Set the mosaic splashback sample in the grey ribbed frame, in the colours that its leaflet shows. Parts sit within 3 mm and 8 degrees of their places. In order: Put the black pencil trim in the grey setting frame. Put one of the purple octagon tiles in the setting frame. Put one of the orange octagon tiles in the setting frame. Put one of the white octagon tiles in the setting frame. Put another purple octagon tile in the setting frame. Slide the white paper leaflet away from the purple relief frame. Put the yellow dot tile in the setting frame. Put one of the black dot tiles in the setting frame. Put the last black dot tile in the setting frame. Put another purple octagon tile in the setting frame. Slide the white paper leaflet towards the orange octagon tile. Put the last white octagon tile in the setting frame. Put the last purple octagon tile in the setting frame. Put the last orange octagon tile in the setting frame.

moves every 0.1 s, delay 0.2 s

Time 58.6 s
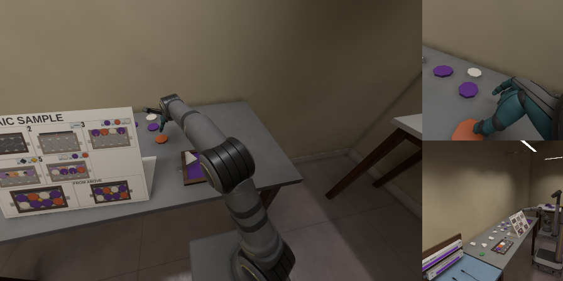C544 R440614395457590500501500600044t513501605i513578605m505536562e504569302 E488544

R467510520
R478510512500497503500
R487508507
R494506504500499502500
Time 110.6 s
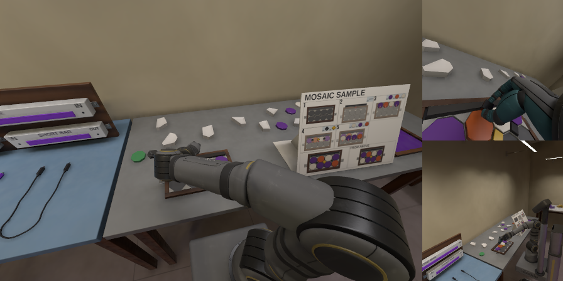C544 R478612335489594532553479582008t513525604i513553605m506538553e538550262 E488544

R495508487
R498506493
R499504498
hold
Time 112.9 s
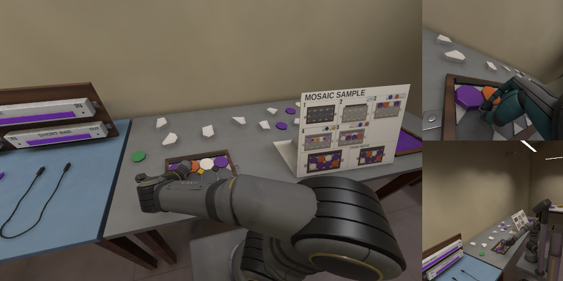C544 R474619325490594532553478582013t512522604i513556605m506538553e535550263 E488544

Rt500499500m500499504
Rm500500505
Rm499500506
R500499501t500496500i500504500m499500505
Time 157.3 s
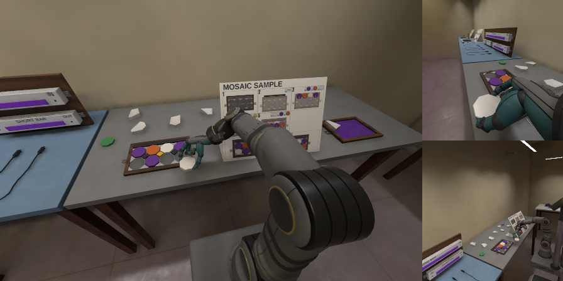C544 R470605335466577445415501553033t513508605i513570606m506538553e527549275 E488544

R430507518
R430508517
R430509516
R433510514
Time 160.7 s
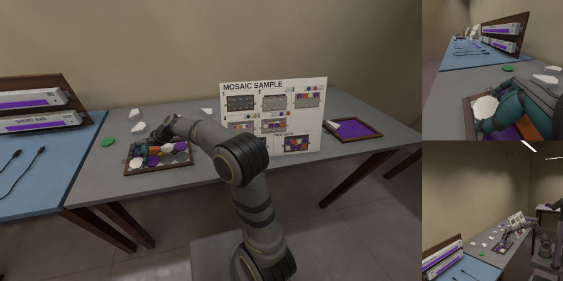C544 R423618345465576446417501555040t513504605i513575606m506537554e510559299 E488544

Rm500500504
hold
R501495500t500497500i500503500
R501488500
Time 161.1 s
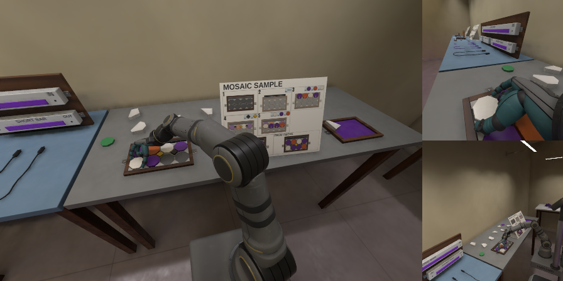C544 R423618345465577446417501555039t513504605i513575606m506536561e510559299 E488544

R508480498
R521475494
R538473488
R553475483
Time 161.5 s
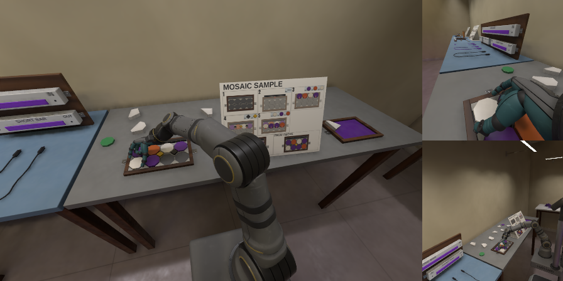C544 R424615344465577446417501555043t513501605i513577606m506536562e511558297 E488544

R562478479
R567481478
R569483477
R571484476
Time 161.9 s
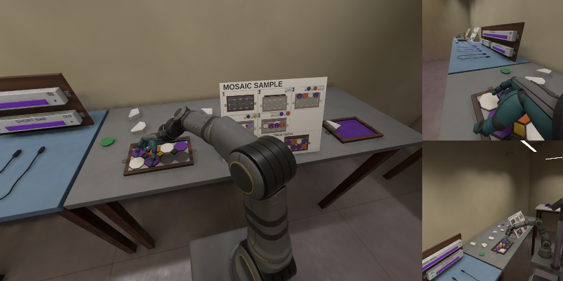C544 R440607339464577446417500556043t513501605i513578606m506536562e520551285 E488544

R571484476
R571484476
R570484476
R570484477
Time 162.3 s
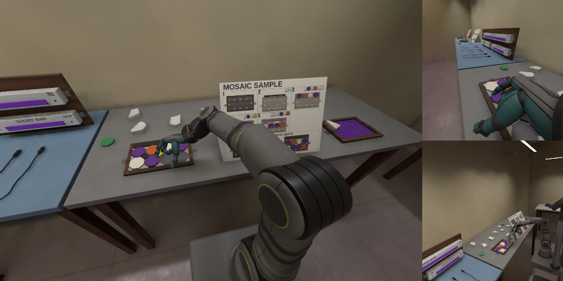C544 R461602332464577447417500556043t513501605i513578606m506536562e527548271 E488544

R570484476
R571484476
R571484476
R571484477
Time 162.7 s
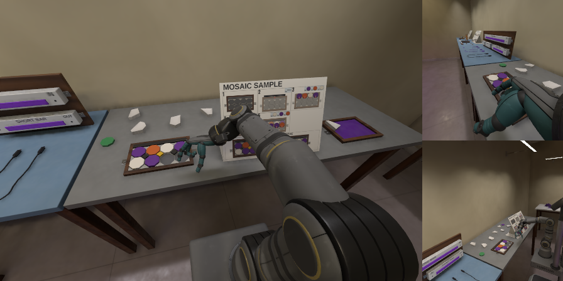C544 R483597325464577447417500556043t513501605i513578606m506536562e530549259 E488544

R568485478
R564486479
R555487482
R543490486
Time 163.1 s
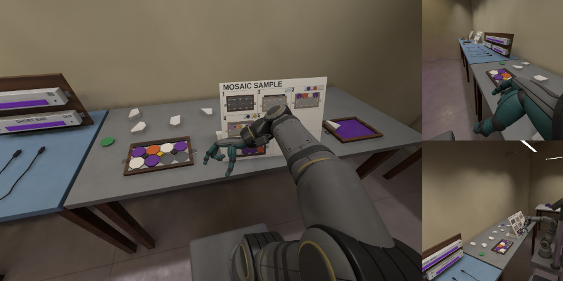C544 R504592318464577447417500556043t513501605i513578606m506536562e531550253 E488544

R529493491
hold
hold
hold
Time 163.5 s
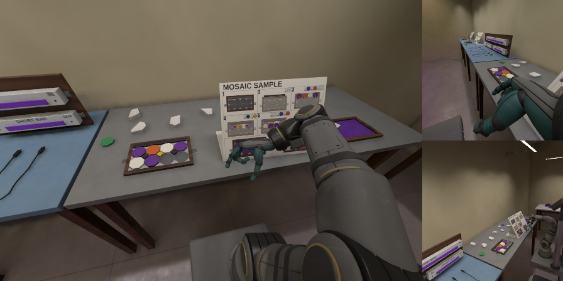C544 R517589313464576446417500556043t513501605i513578606m506536562e531551252 E488544

hold
hold
hold
B501497500
B502490500
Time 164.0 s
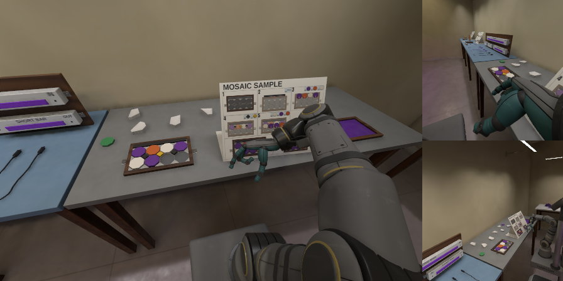C544 R518589313465576446417501555043t513501605i513578606m506536562e531551252 E488544

B503482500
B505475500
B506468500
B507461500
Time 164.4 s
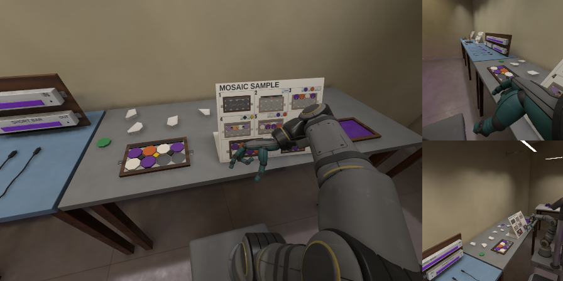C543 R528588314466577445416501554043t513501605i513578606m506536562e542550254 E488544

R502500501 B508455500
B510449500
B511444500
B511440500
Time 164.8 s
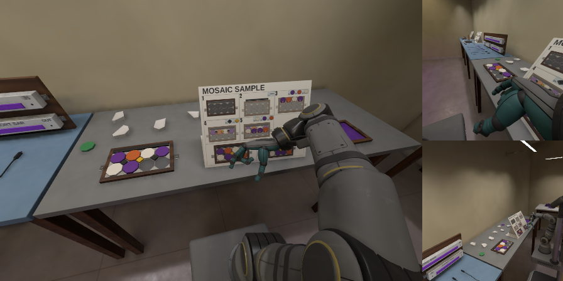C544 R527589315465577446417501555043t513501605i513578606m506536562e540550254 E488544

B512436500
B513432500
B514430500
B514428500
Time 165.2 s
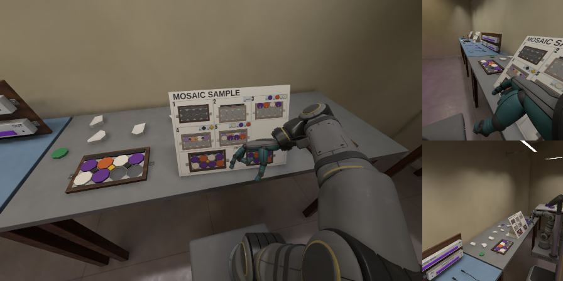C544 R536589317465577446417501556043t513501605i513578606m506536562e549551256 E488544

B513427500
B513427500
B514428500
B514429500
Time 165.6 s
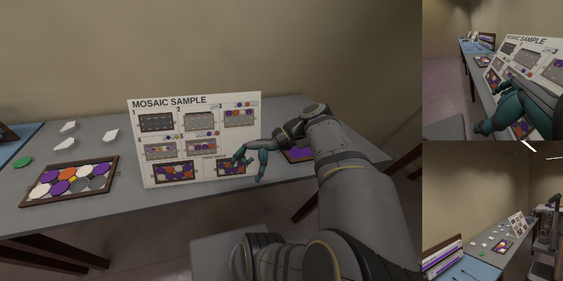C544 R535588312464576446417501556043t513501605i513578606m506536562e547550251 E488544

B513431500
B512435500
B512438500
B511442500
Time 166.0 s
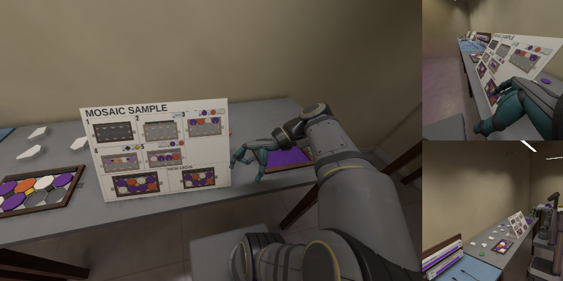C544 R531589314465576446417501555043t513501605i513578606m506536562e543550254 E488544

B510447500
B509453500
B508459500
B506466500
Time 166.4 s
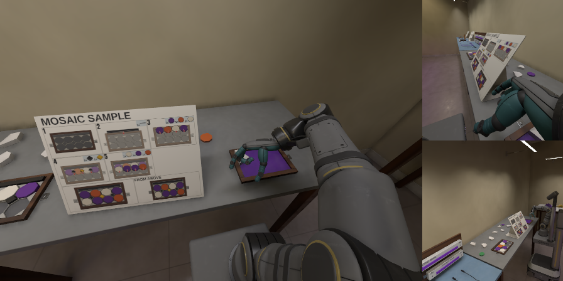C543 R524587314465576446417501555043t513501605i513578606m506536562e537548253 E488544

B505473500
B504479500
B503486500
hold
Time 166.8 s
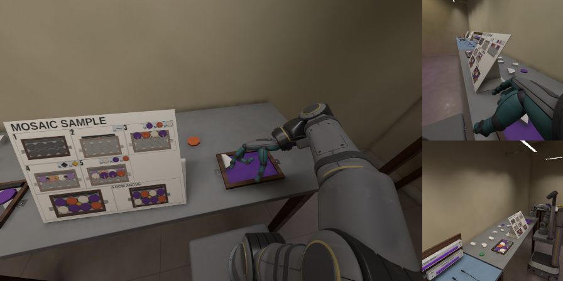C544 R522586312465576446417501556043t513501605i513578606m506536562e535548252 E488544

hold
hold
hold
hold
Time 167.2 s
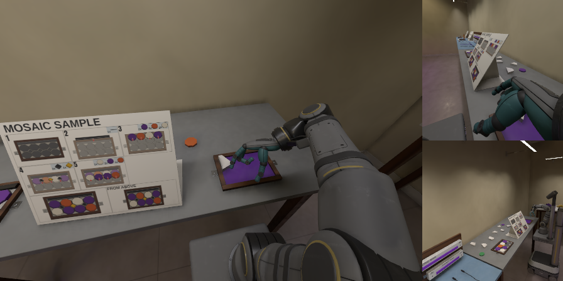C543 R526588310466576445416501554043t513501605i513578606m506536562e540550250 E488544

R495501508500501500500
R489503518500502500500
R479506533500504500500
R471509545500507500500
R464511554500508500500
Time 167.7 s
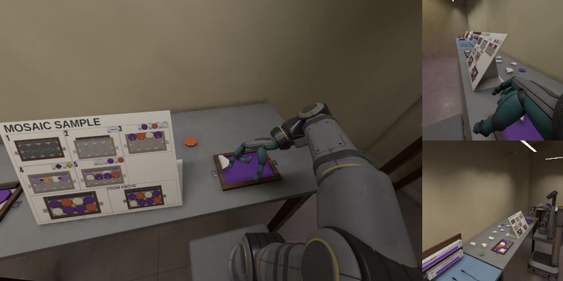C543 R524588313466576446416501555043t513501605i513578606m506536562e540549253 E488544

R460512559500509500500
R458513561500509501500
R457513562501510501500
R456513562501510501500
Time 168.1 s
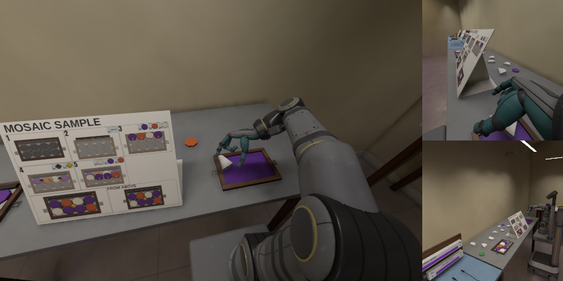C543 R512592329462576448421502561043t513501605i513578606m506536562e539547265 E488544

R456513561501510500500
R455513561501510500500
R454513560501510501500
R453513559501510501500
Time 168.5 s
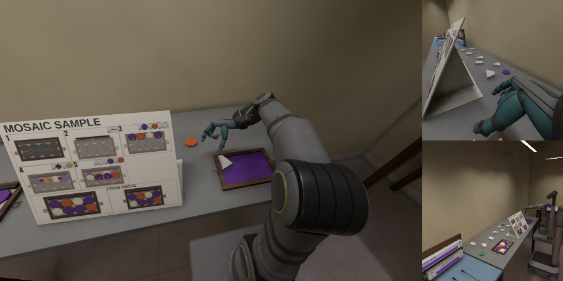C543 R498596348457576452427502568043t513501605i513578606m506536562e536549279 E488544

R452512559501510501500
R451512558501510501500
R450512557501510501500
R448513555501510501500
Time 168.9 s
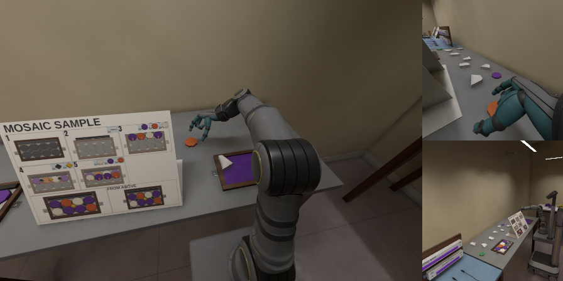C543 R483600366452576456434501575043t513501605i513578606m506536562e531553293 E488544

R446512553501510501500
R445512551501510500500
R443512548501510500500
R440514543501510501500
